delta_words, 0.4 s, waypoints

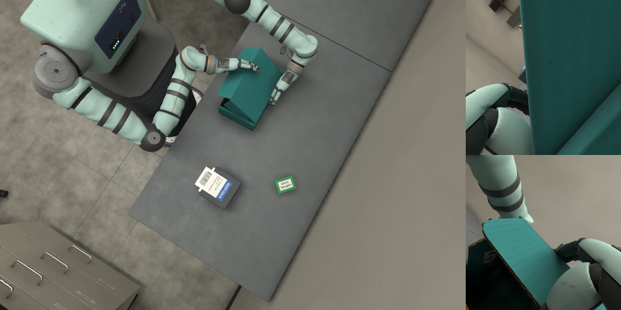R 38 947 458, 63 78 -6, 77 -63 -7, 81, tips 13 -8 103, 18 92 103, 4 90 105. L 166 1046 405, -16 94 -31, 51 34 79, 70, tips 13 2 104, 18 -80 105, 3 -80 105. Base. Camera 1888, 0 99 16, 100 0 0

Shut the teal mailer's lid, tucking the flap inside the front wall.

R right 22 up 4 near 13 tipnear 8 tipright 13 close 10t495503500i500481505m499500500 L left 1 cw 1 open 2t500500500i504496500m500501500 B500500500
